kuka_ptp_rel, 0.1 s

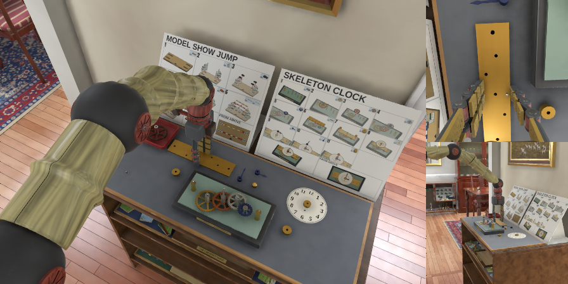R joints -7 51 24 54 0 50 98, 779 90 38, 1 0 -100, -100 2 -1, 45. Torso joints 259. Base. Camera 200 -225 895, 58 27 -77, 44 -90 1

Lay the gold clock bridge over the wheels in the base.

GRIP(44.4)
